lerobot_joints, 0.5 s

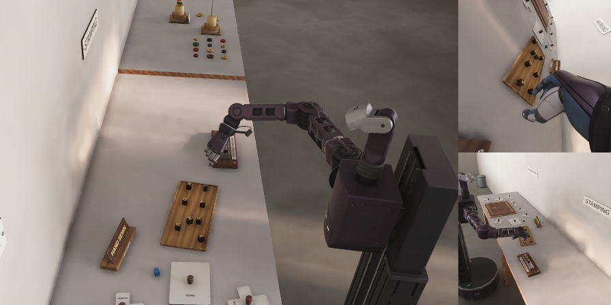R joints 77 77 -83 80 125 -59 -94, 496 -386 870, 35 -6 -94, 21 98 2, 21, tips 12 16 104, 13 63 106, 5 37 62, -8 33 55, -18 32 50. Torso joints 577. Base. Camera 427 1104 1983, 1 -81 -58, -99 -7 9
{"j1.pos": 76.9, "j2.pos": 77.1, "j3.pos": -82.9, "j4.pos": 80.3, "j5.pos": 125.1, "j6.pos": -59.4, "j7.pos": -93.8, "grip.pos": 26, "thumb_x.pos": 12.4, "thumb_y.pos": 16.0, "thumb_z.pos": 104.4, "index_x.pos": 13.1, "index_y.pos": 63.0, "index_z.pos": 105.5, "middle_x.pos": 5.1, "middle_y.pos": 36.7, "middle_z.pos": 62.2, "ring_x.pos": -7.9, "ring_y.pos": 33.2, "ring_z.pos": 55.2, "little_x.pos": -18.2, "little_y.pos": 32.4, "little_z.pos": 50.2, "t1.pos": 577.0, "forward.pos": 0.0, "left.pos": 0.0, "turn_left.pos": 0.0}

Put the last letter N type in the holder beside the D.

{"j1.pos": 75.1, "j2.pos": 66.0, "j3.pos": -82.9, "j4.pos": 73.6, "j5.pos": 128.1, "j6.pos": -70.1, "j7.pos": -111.2, "grip.pos": 27, "thumb_x.pos": 12.5, "thumb_y.pos": 15.5, "thumb_z.pos": 104.4, "index_x.pos": 13.1, "index_y.pos": 63.0, "index_z.pos": 105.5, "middle_x.pos": 5.1, "middle_y.pos": 36.8, "middle_z.pos": 61.9, "ring_x.pos": -7.9, "ring_y.pos": 33.2, "ring_z.pos": 55.3, "little_x.pos": -18.1, "little_y.pos": 32.4, "little_z.pos": 50.3, "t1.pos": 577.2, "forward.pos": 0.0, "left.pos": 0.1, "turn_left.pos": 0.0}
